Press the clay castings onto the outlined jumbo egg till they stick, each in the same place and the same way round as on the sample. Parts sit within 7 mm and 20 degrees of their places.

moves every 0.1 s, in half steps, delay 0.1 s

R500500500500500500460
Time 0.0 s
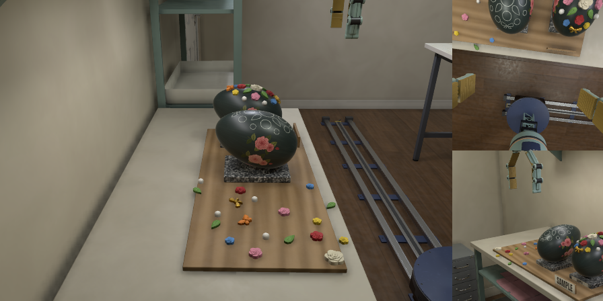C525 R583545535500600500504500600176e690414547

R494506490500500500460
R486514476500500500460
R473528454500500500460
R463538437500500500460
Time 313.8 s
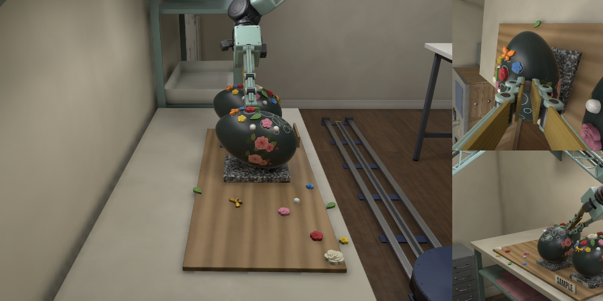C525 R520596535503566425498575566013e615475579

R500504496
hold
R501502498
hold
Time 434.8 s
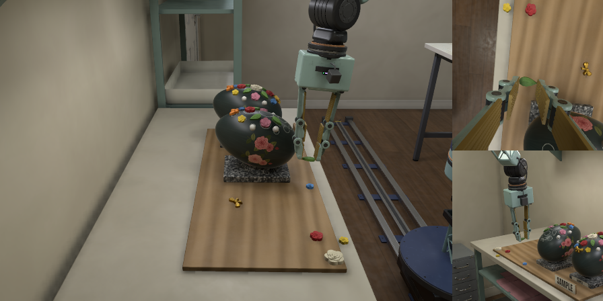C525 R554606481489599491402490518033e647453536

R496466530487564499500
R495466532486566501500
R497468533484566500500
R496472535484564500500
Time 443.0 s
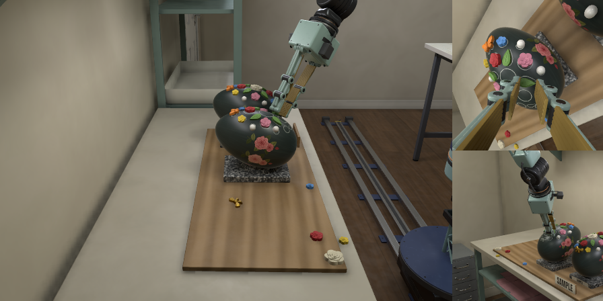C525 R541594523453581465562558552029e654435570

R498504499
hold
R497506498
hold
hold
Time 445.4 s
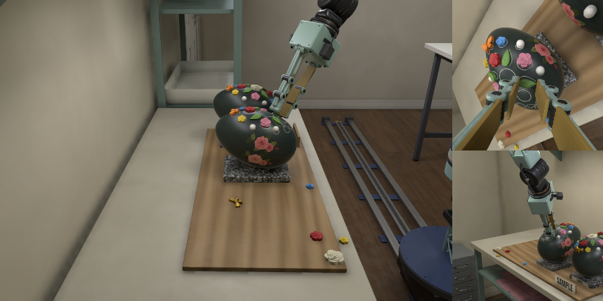C525 R541594523453581465562559552033e655435570

hold
R499502497
hold
R498502499
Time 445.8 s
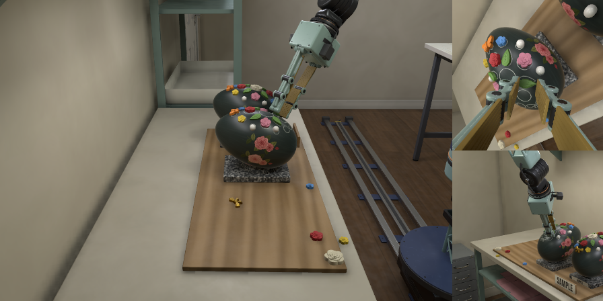C525 R541595523453581465562559552033e654435570

R500502500500500500490
R500502500500500500494
R500500500
hold
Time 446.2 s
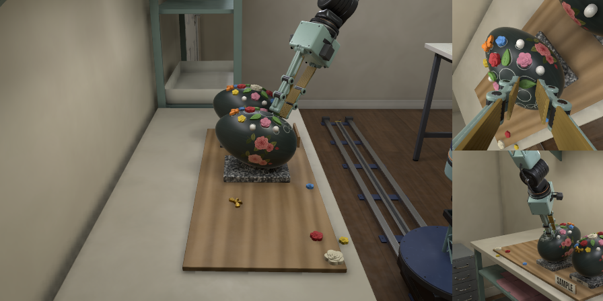C525 R542594523453581465562559552029e654435570

hold
hold
R498502499500500500497
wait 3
R497504498
hold
hold
R497502498498502499500
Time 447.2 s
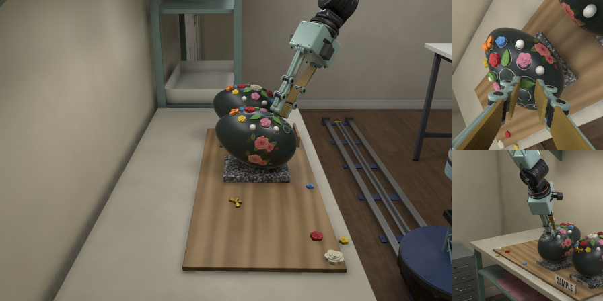C525 R542595523453581465562559552028e654435570

R497502498497506498492
R497502498495510497500
R497502498495512497500
R496502500495512497504
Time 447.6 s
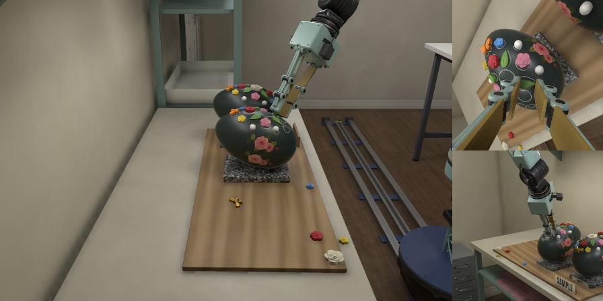C525 R542594523452580465566560546027e655435570

R496502500496512495500
R496502500496512495500
R494504499495512497500
R494504499495512497500
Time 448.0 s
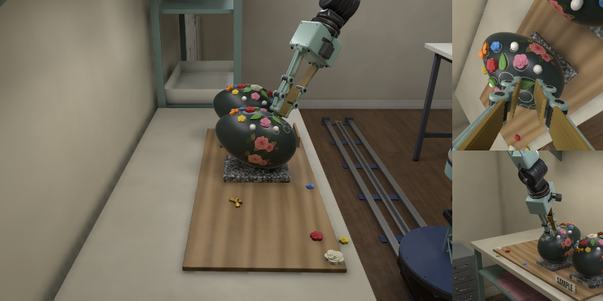C525 R541594523451580466571559538025e655435570

R494504499496512495500
R493504500496512495500
R495504501497510498508
hold
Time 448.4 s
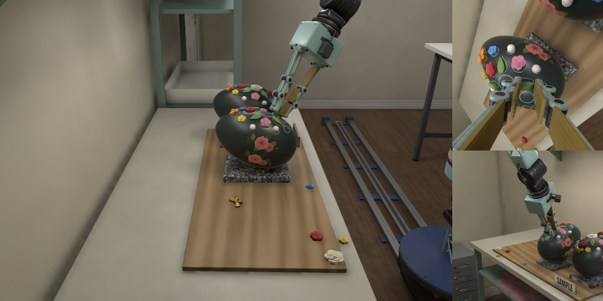C525 R541594523451581467575558530025e655435569

R496504500500502500500
hold
hold
hold
hold
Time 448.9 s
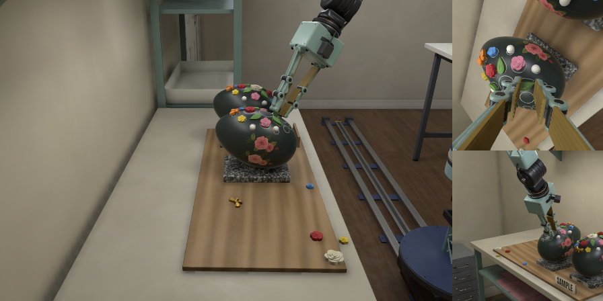C525 R541594523451581467576558529025e655435569

R496502500500500500510
hold
R498500499
hold
hold
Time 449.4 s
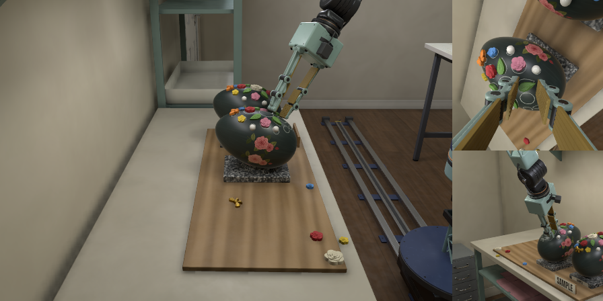C525 R541595523451581467576558529035e655435569

R500498500
R502498501
hold
hold
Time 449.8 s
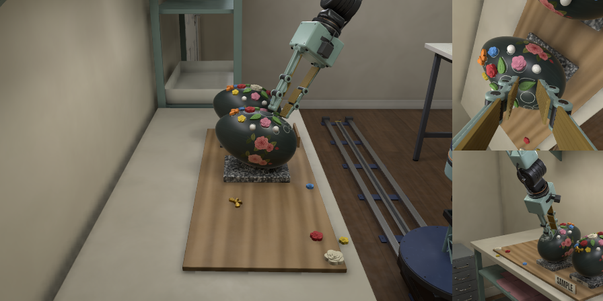C525 R541594523450581467576558529035e656434569

R500500500
R500500500500500500496
hold
hold
hold
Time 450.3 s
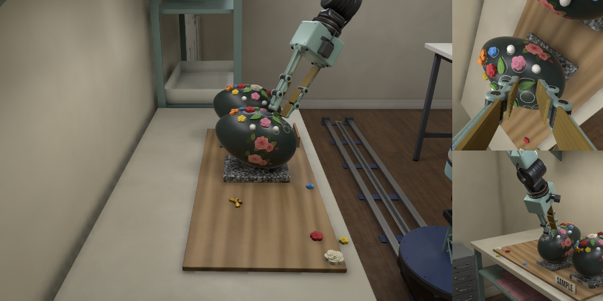C525 R541594523451581467576558529031e656435569

hold
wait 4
R500498500503496499509
R499498502506488501500
R498498499511480504500
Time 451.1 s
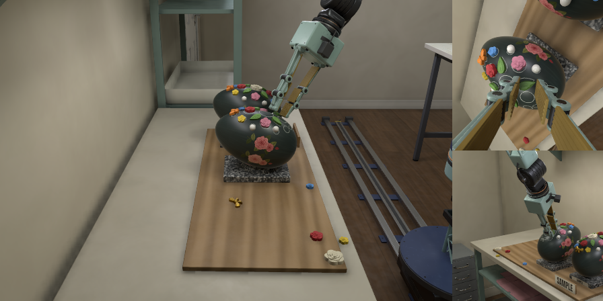C525 R541594523451581467575558532036e656434570

R500500496513476505500
R501500494514472504500
R502500497516472505500
R502502497516472505500
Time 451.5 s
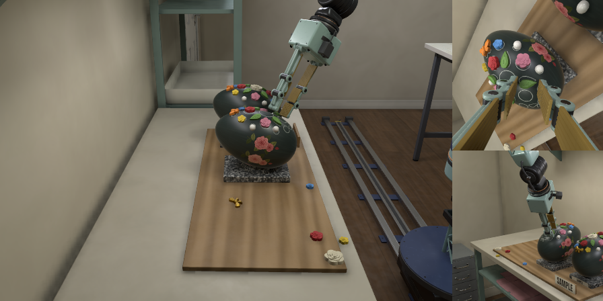C525 R541594523455583467565556551040e655435570

R505502496513474505500
R502504497512478503500
R500502496512484500500
R499502497508492498500
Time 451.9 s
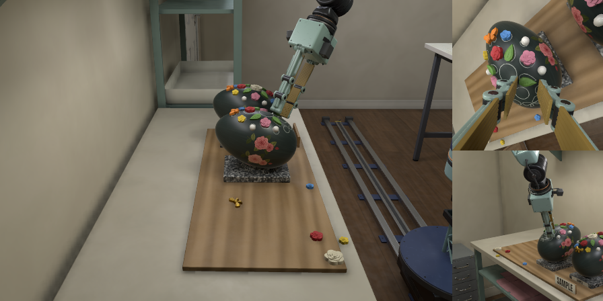C525 R542594522458585468553552568040e654436569

R500502500
hold
R498500499500500500500
R500502500500500500490
